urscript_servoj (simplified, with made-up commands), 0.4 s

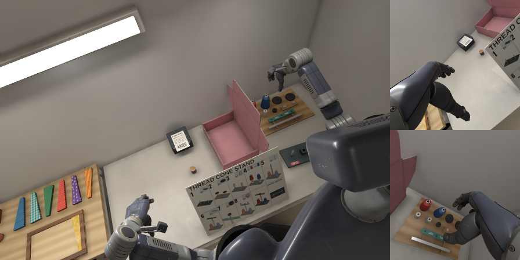R joints 46 48 -33 75 25 -82 8, 585 -418 287, -5 6 -100, 95 -31 -7, 68, tips 15 5 125, 24 89 125, 6 88 125, -10 40 66, -22 39 60. L joints 50 29 -5 107 42 -115 -46, 401 380 324, 0 0 -100, -90 43 0, 96, tips 15 12 123, 21 -106 124, 4 -106 125, -13 -107 122, -28 -104 102. Torso joints 751. Base. Camera 59 242 1151, 54 -20 -82, -56 -81 -18
right: servoj([0.8086, 0.8355, -0.5814, 1.3071, 0.4308, -1.4256, 0.1378])
right: rq_move(73)
right: set_thumb([0.015, 0.005, 0.125])
right: set_index([0.024, 0.089, 0.125])
right: set_middle([0.006, 0.088, 0.125])
right: set_ring([-0.010, 0.040, 0.066])
right: set_little([-0.022, 0.039, 0.060])
left: servoj([0.8745, 0.5133, -0.0790, 1.8695, 0.7319, -2.0153, -0.7971])
left: rq_move(0)
left: set_thumb([0.015, 0.012, 0.123])
left: set_index([0.021, -0.106, 0.124])
left: set_middle([0.004, -0.106, 0.125])
left: set_ring([-0.013, -0.107, 0.122])
left: set_little([-0.028, -0.104, 0.102])
set_torso([0.751])
set_base([0.000, 0.000, 0.0000])

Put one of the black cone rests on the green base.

right: servoj([0.7892, 0.9992, -0.6451, 0.9848, 0.4232, -1.2333, 0.2486])
right: set_index([0.023, 0.089, 0.125])
right: set_ring([-0.010, 0.040, 0.067])
right: set_little([-0.021, 0.039, 0.060])
left: servoj([0.8754, 0.5105, -0.0792, 1.8695, 0.7310, -2.0136, -0.7995])
set_torso([0.752])
set_base([0.000, 0.000, 0.0001])
